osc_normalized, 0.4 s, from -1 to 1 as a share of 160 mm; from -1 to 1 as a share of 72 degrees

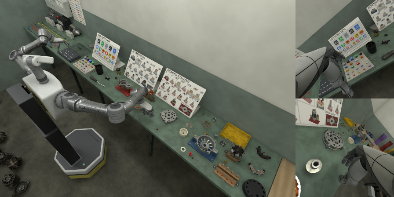R 515 -586 87, -13 -4 -99, 33 -94 0, 40, tips 14 23 134, 26 78 136, 6 78 135, -11 44 72. L 432 456 306, 0 0 -100, -100 0 0, 104, tips 9 10 133, 25 -112 135, 6 -113 135, -11 -113 131. Base. Camera -123 -1120 1254, 50 42 -76, 66 -75 2

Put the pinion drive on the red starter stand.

[0.087, 0.069, 0.192, -0.005, -0.004, 0.113, 0.22, 0.000, 0.000, 0.000, 0.000, 0.000, 0.000, 0.000, 0.000, 0.000, 0.000, 0.000, 0.000, -0.002, 0.001, 0.000, 0.000, 0.000, 0.000, -1.00, 0.000, 0.000, 0.000, 0.000, 0.000, 0.000, 0.000, 0.000, 0.000, 0.000, 0.000, 0.000, 0.000, 0.000, 0.000]
